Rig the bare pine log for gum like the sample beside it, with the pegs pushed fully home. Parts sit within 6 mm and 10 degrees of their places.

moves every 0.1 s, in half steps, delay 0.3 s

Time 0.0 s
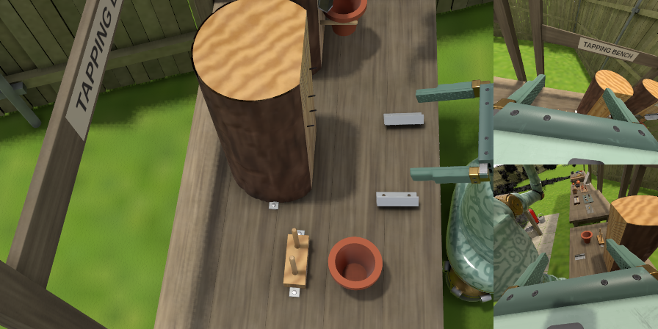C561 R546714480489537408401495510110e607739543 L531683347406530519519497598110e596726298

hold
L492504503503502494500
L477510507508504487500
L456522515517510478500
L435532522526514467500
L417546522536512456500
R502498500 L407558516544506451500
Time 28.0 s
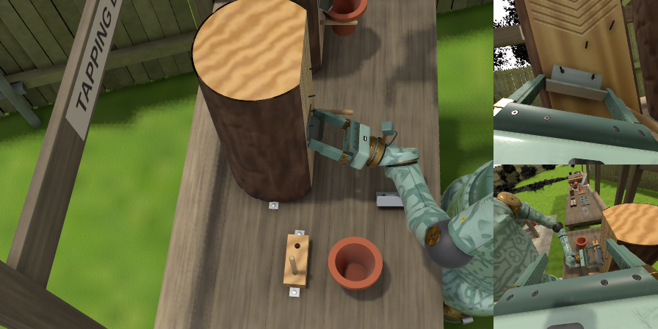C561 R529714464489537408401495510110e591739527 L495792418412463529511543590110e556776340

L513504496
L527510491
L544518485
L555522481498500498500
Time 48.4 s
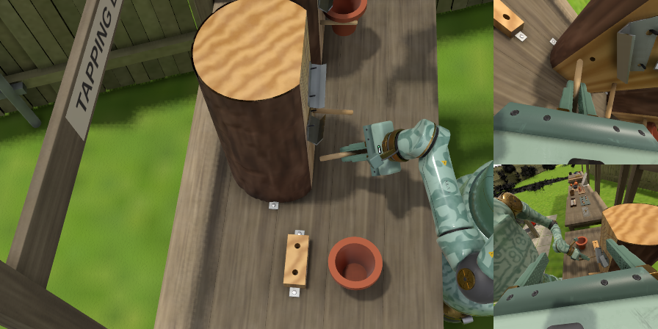C561 R530714464489537408401495510110e591739527 L512811409425561526493454588011e566778324

hold
hold
hold
hold
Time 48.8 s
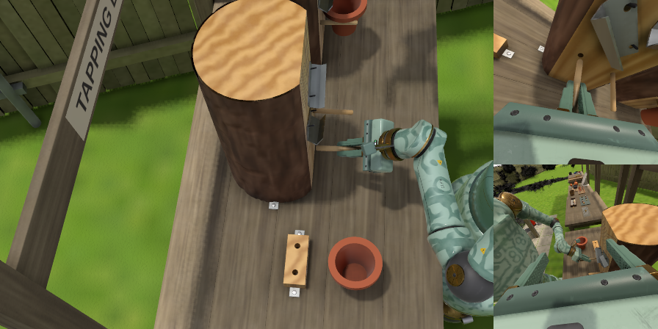C561 R530714464489537408401495510110e591739527 L510811412425558530512466593011e562775324

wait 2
L500500500
L494502499
L490502501
L490502501
L490502501
L490500501
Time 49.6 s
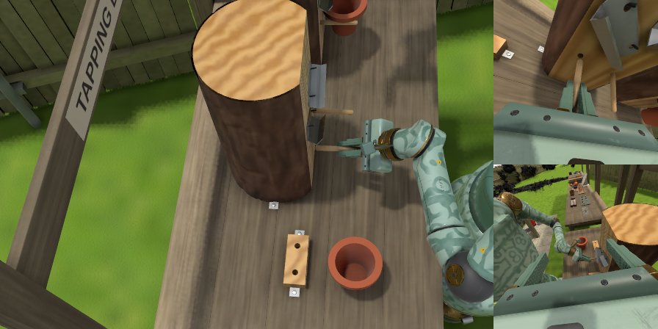C561 R530714464489537408401495510110e591739527 L509811412425559530512466593011e562775324

L490498501
L490498501
L490498501
L490498501
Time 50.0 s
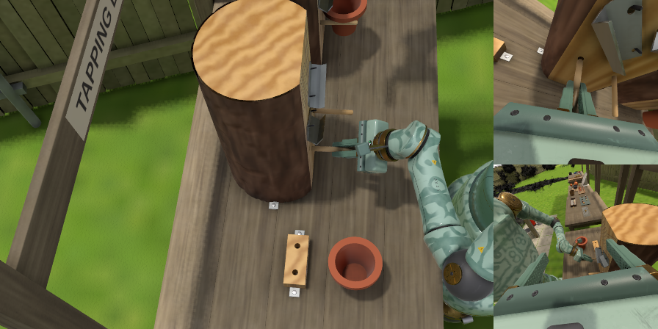C561 R530714464489537408401495510110e591739527 L507811412425559530512466593011e561775324

L488498502
L488500502
L490500501
L490500501
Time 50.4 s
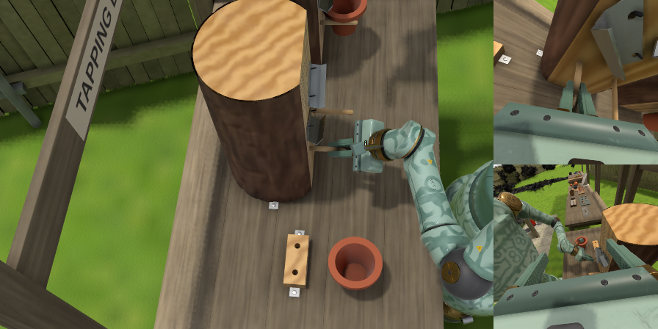C561 R530714464489537408401495510110e591739527 L504811412425559530512466593011e560774325

L490498501
L490498501
L490500501
L490500501
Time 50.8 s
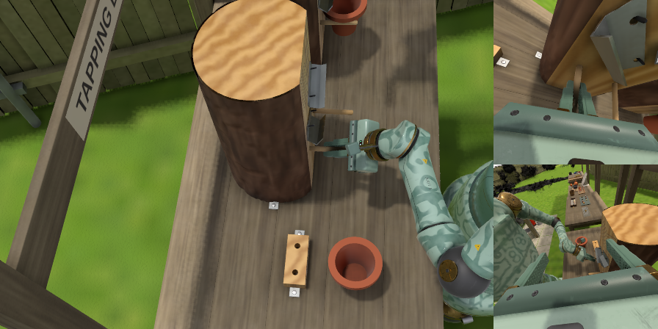C561 R530714464489537408401495510110e591739527 L502811413425559530512466593011e559773326

L490498501
L490498503
L488498502
L488500500
